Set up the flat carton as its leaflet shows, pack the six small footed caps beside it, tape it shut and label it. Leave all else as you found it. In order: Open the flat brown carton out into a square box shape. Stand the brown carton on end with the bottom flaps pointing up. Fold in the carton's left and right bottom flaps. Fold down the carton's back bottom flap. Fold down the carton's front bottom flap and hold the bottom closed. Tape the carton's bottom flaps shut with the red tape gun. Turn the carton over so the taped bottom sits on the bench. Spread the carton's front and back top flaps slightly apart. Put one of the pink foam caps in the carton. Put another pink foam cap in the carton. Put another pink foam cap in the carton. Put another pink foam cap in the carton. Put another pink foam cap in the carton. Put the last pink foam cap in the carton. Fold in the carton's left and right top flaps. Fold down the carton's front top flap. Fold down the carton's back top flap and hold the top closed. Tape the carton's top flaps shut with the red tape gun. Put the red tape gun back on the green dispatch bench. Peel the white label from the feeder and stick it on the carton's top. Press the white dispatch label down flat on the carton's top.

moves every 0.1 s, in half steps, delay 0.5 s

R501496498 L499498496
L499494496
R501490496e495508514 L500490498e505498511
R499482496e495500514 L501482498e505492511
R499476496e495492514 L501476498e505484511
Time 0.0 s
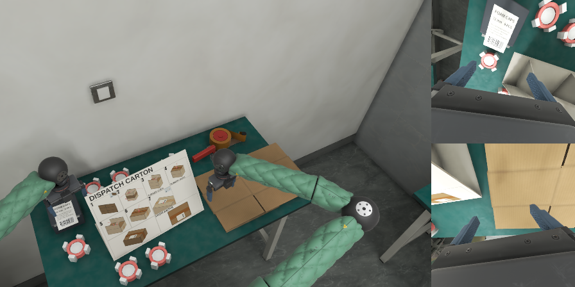C549 R521816458500600500578500563110e632754397 L381793424500600500578500563110e321755314

R501472496e495488514 L499472496e504480509
R501464498e495482514 L499464496e504472509
R501456498e495476514 L499458496e504466509
R500450498e495472514 L500450498e505460511
R499446496e495470514 L500448498e507458511
R501444496e495472514 L501444498e507458511
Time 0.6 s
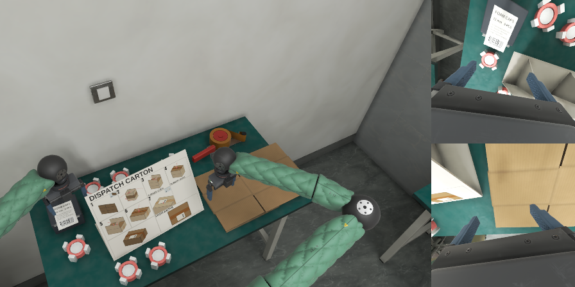C549 R521814458500600500578500563110e632751397 L381790424500600500578500563110e321753314

R501446498e495470514 L501448496e507460511
R501452498e495472514 L499452496e505462511
R499454496e495470514 L499454496e505462511
R499454496e495472514 L500456498e505464511
R501454496e495474514 L500456498e505464511
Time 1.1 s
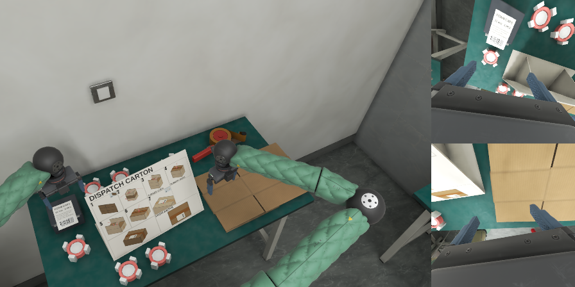C549 R521803458500600500578500563110e632741397 L381779424500600500578500563110e321742314

R501452498e495472514 L499452496e505462511
R501452498e495470514 L501450496e505460511
R499450496e495470514 L501450496e505460511
R499454496e495472515 L499456496e505462511
R501452496e495470514 L499454496e505460511
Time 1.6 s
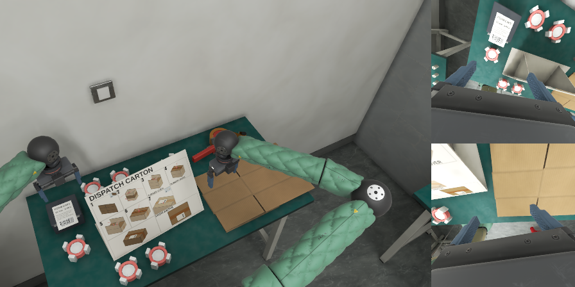C549 R521790458500600500578500563110e632729397 L381767424500600500578500563110e322730314

R501454496e495472514 L500454498e505462511
R501452496e495474514 L500452498e507462513
R500456498e494476516 L499456496e505466511
R500458498e494476516 L501458496e505466511
R501458496e495476515 L501460496e505466511
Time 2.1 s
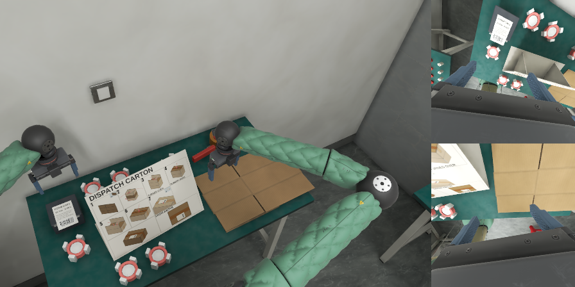C549 R521778458500600500578500563110e633717397 L381755424500600500578500563110e321718314

R501452496e495472514 L499452496e505460513
R501448496e495470515 L499448496e507460513
R501452496e494472516 L499452496e507462513
R501456496e494476516 L499458496e507464513
R499458496e494478516 L500458498e507464513
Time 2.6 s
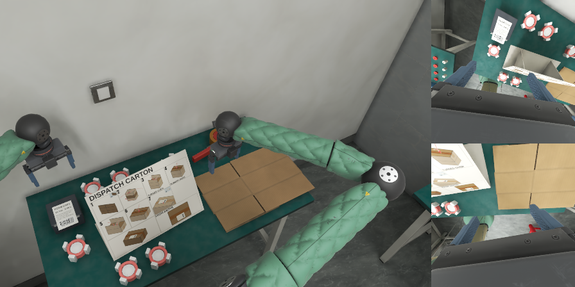C549 R521768458500600500578500563110e632706397 L381744424500600500578500563110e321707314

R499456496e494478516 L501456498e507466513
R501460498e495480515 L501460496e505470513
R501456498e495478515 L499458496e505468511
R501456496e494476516 L499458496e505466513
R501456496e494476516 L499456496e505464513
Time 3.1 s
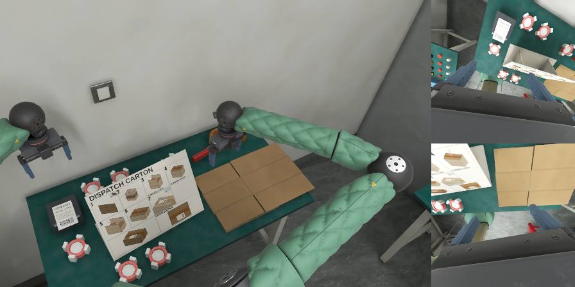C549 R522756458500600500578500563110e633694397 L381732424500600500578500563110e321696313

R501456496e494476516 L501456496e505464513
R499456496e494476516 L501456496e507464513
R499460496e494480516 L499460496e507468513
R501460496e494484516 L499460496e505470513
R501458496e495482515 L499460496e505470513
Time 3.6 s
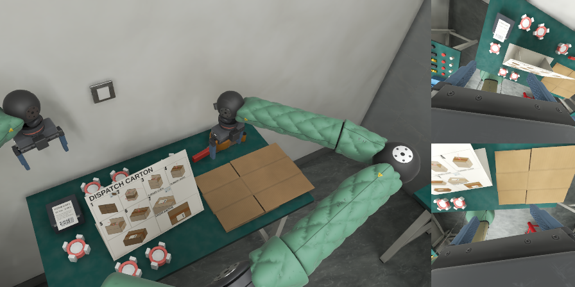C549 R521745458500600500578500563110e633684397 L381722424500600500578500563110e321685314

R501458496e494478516 L501458496e505466513
R501456496e494476518 L499456496e507464513
R501454496e494476518 L499456496e507464513
R501456496e494478518 L499458496e505466513
R499456496e494476518 L501456496e505464513
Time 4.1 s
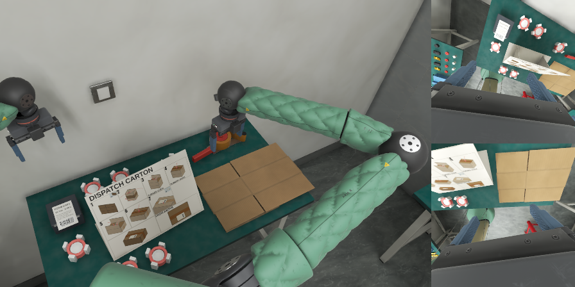C549 R521735458500600500578500563110e633673397 L381711424500600500578500563110e321675313

R499460496e494474518 L501458496e505464513
R501466496e494478518 L499466496e505470513
R501472496e494490518 L499474496e505478513
R501480496e494500518 L499480496e507488513
R501486496 L499488496e507496513
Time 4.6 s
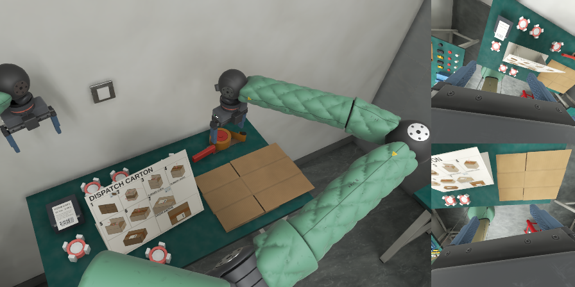C549 R522724458500600500578500563110e633663397 L381701424500600500578500563110e321664313

hold
L501494496
hold
hold
hold
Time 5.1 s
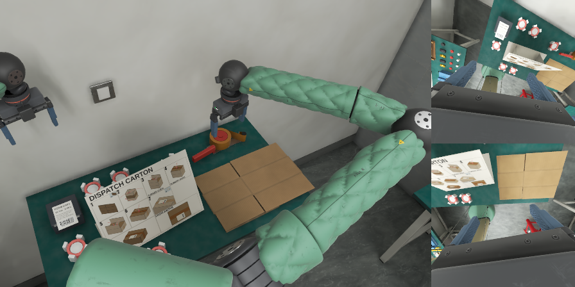C549 R521717458500600500578500563110e633654397 L381693424500600500578500563110e321656313

R499494496 L499494496
R499482496e494506518 L499482496e507494513
R501466496e494490518 L499466496e508478515
R501452496e494478518 L501452496e508462515
R501450494e494476518 L501450494e508460515
R501454494e494478518 L501454494e508464515
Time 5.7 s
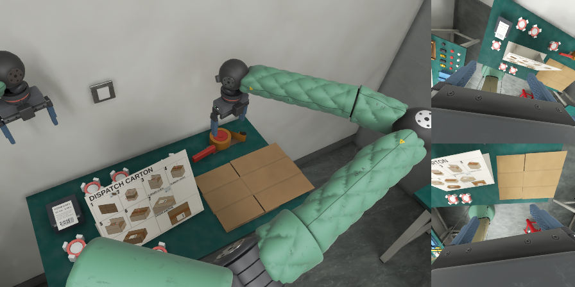C549 R522716458500600500578500563110e633653397 L381693424500600500578500563110e321655313

R501466496e494484518 L499466496e506472515
hold
hold
hold
hold
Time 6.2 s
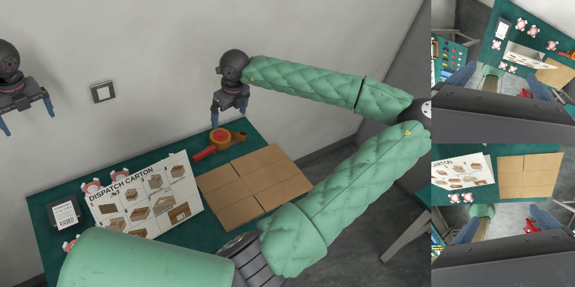C549 R521707458500600500578500563110e633646396 L381683424500600500578500563110e321647313

hold
hold
R501494494 B500498500
B499494500
B498490499
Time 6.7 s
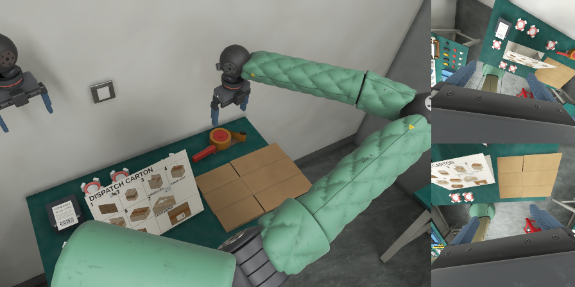C549 R521705458500600499578500563110e633641397 L381681425500600500578500563110e321643313

B497486499
B497483499
B496479499
B495476498
B495472498
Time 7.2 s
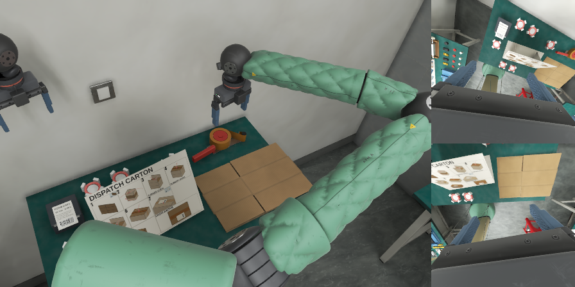C549 R522704458500600500578500563110e634641397 L382681425500600500578500563110e322643314

B495470498
B494466498
B493463498
B493461497
B492458497
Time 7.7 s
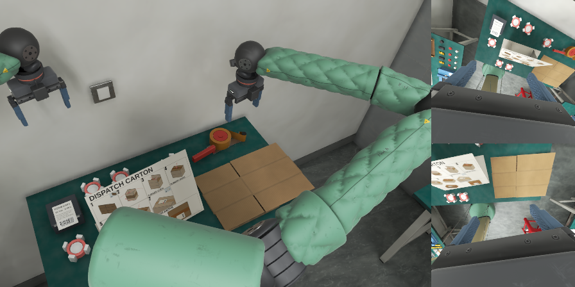C549 R534705464500600500578500562110e643641401 L393681431500600500578500563110e331643320

B492457497
B492456497
B491452497
B491452497
B491451496
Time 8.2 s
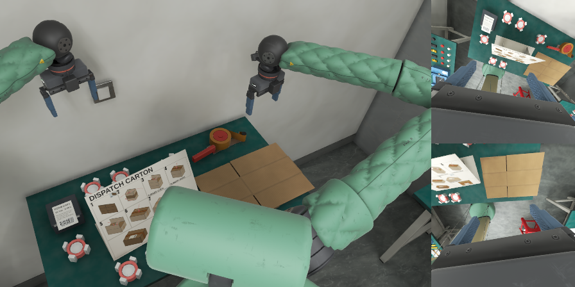C549 R552704473500600500579500562110e660641409 L411681441500600500579500562110e348643330

B491451496
B491450497
B491451497
B491451497
B490450497
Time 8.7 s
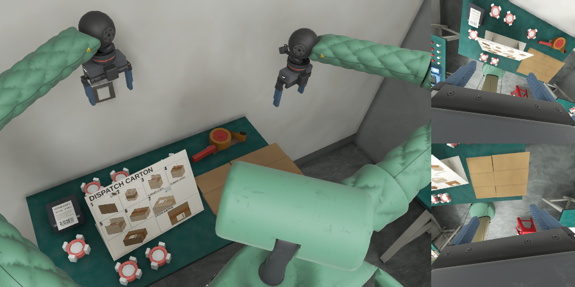C549 R576705484500600500579500561110e683641418 L435681454500600500579500561110e370643343

B491451497
B491453497
B491454497
B492455497
B493458497
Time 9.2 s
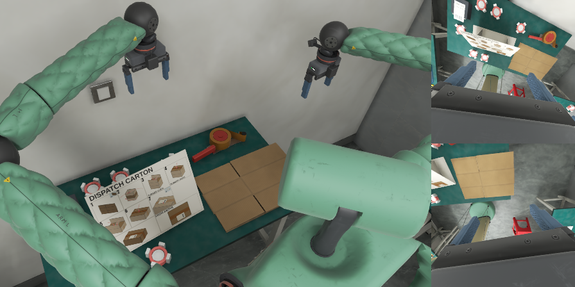C549 R602704495500600500580500560110e709641429 L460681467500600500580500560110e394643357

B493460497
B493463497
B493465498
B494467498
B495471498
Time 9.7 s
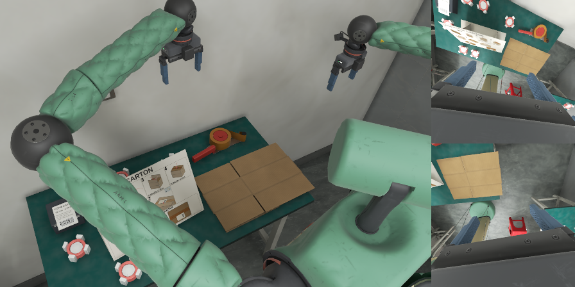C549 R627704506500600500581500559110e733641439 L485680479500600500581500559110e417643370

B495474498
B495477499
B496481499
B497485499
B498488499
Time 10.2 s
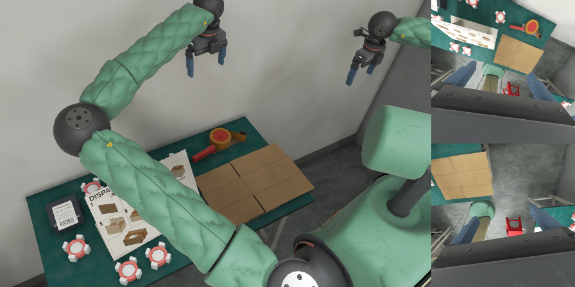C549 R646704514500600500581500558110e752641446 L503681488500600500581500559110e436643380

B499492499
B500496500
hold
hold
hold
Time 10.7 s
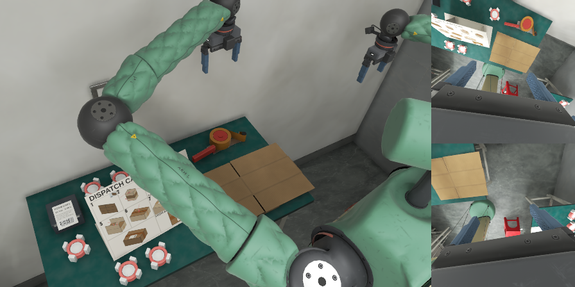C549 R656705518500600500581500558110e763641450 L514681493500600500581500558110e446643385

hold
hold
hold
hold
hold
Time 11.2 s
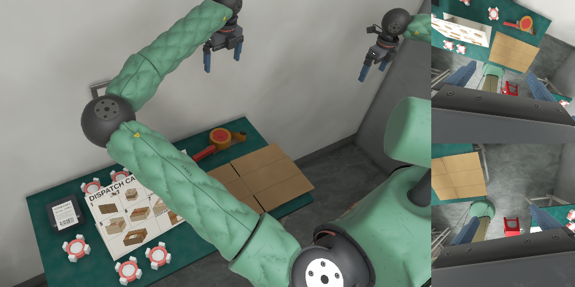C549 R657704519500600500582500558110e765641451 L515681494500600500581500558110e448643387

hold
hold
R499498494500502500500
R494502493499504504500
R488506493496506507500
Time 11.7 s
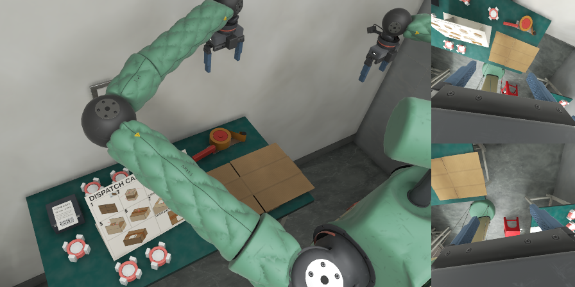C549 R658705519500600500582500558110e765641451 L515681494500600500581500558110e449643387

R479508491495510512500e493530524
R471512489493516514500e492532527
R464516486490520517500e492538529
R456518486486524520500e493542530
R449518485483528525500e493548530
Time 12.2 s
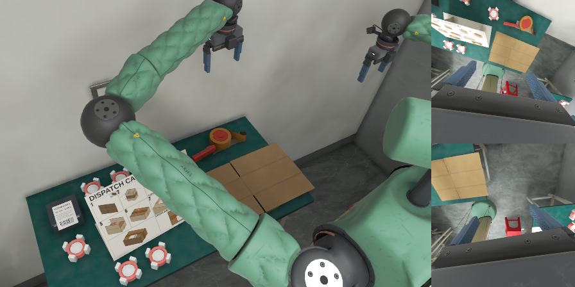C549 R656705519498600499583502556110e765641451 L515681494500600500581500558110e448643387

R442520483480532527500e493552530
R438518482476536528500e495556530
R434516481470542530500e489558533
R430512484466544529500e488564536
R425510487460548530500
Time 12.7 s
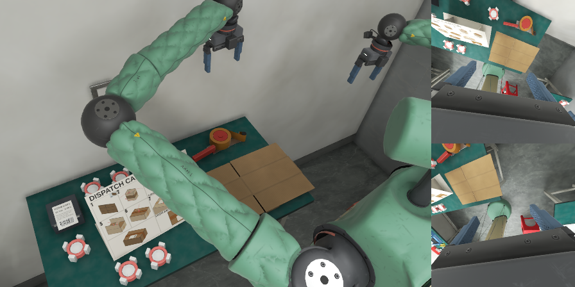C549 R647710517482598491589520540110e764645453 L515681494500600500581500558110e449643387

R422506490454554531500
R423502496450556530500
R422500500441558528500
R426498507435558528500
R428496515428560527500
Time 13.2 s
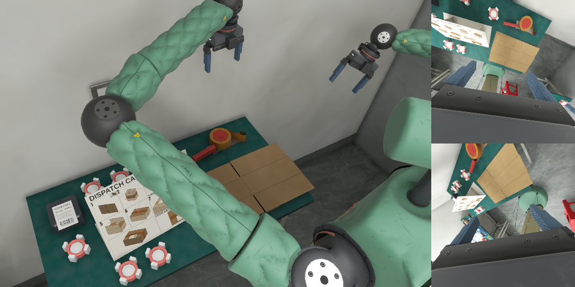C549 R629715513452585478588548497110e763653458 L515681494500600500581500558110e449643387

R432496524420564527500
R438500531414562527500
R442504541408562526500
R448514547399564526500
R455524552391564526500
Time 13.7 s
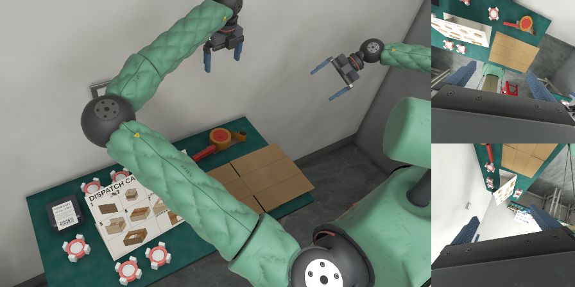C549 R609716515420555475554547430110e762667464 L515681494500600500581500558110e449643387

R465538552389562524500e476582518
R474554547388558522500e475576516
R481570542388556521500
R487588530391554516500
R490600519390552514500
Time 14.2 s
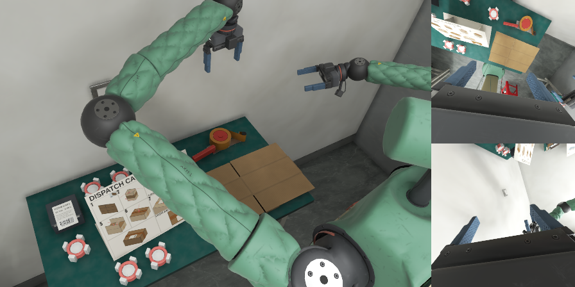C549 R593719526402520496499475403110e758684469 L515681494500600500581500558110e448643387

R493614504390552512500
R497628486391550507500
R501636469390550504500
R506640455391552499500
R510636448398552493500e466554512
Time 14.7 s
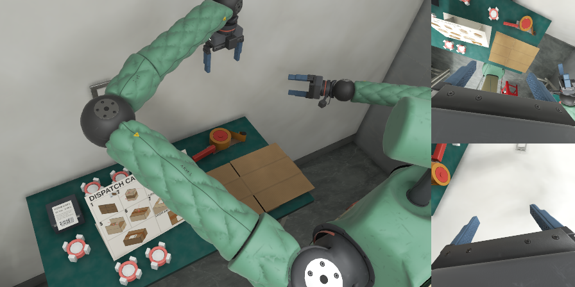C549 R587737538406517531476405479110e753701471 L515681494500600500581500558110e448643387

R518628444405552488500e466550512
R526608453418552483500e466544512
R536596463429550480500
R541580474439550477500
R545566481449548475500
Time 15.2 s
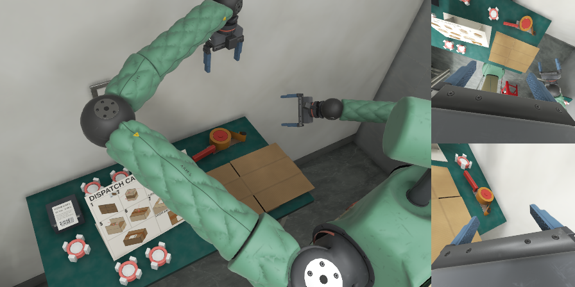C549 R587773533423551539496435576110e748716472 L515681494500600500581500558110e449643387

R546552487457546475500
R547544491463544476500
R546538493468542477500
R544530494474540475500
R541524492478536476500
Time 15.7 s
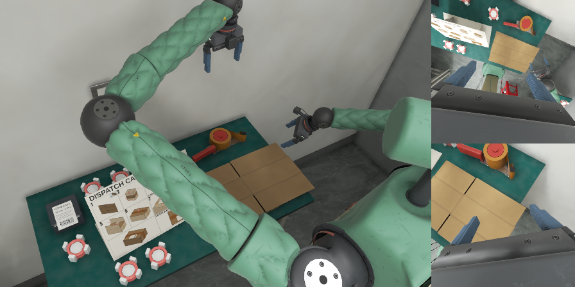C549 R595800523449583523534495594110e742726473 L515681494500600500581500558110e449643387

R539520491480532478500
R535516492483528481500
R529510491486526483500
R523506493489522486500
R519504491491516488500
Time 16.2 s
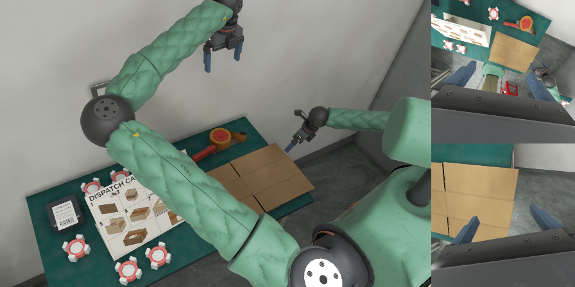C549 R607811522475596510568510573110e738731474 L515681494500600500581500558110e449643387

R515502494494512491500
R511500495494510493500
R507498496
R503496495500502498500
hold
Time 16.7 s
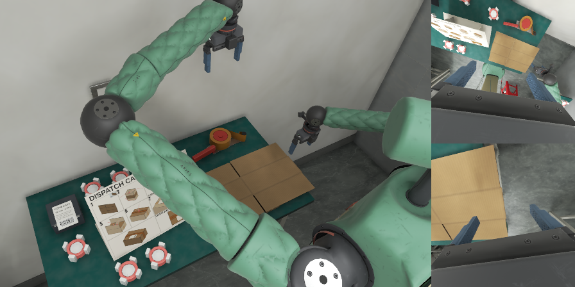C549 R615815520491600500584507553110e736733475 L515681494500600500581500558110e449643387

R500496498
hold
hold
hold
R499496496
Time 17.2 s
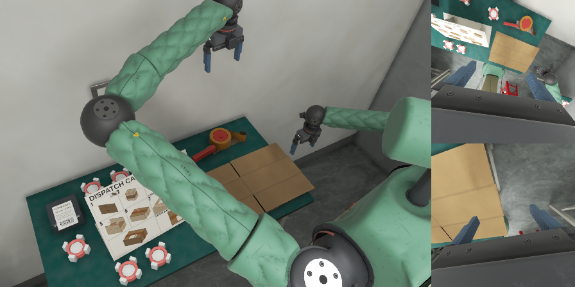C549 R618816519495600497587505548110e735734475 L515681494500600500581500558110e449643387

R501494494
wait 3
R500500498500500500486 L512508481498492490500
R500504498500500500471 L528520462495480479500
R499506496 L548538435493464461500
R497504497500500500461 L565550417489452447500e453586458
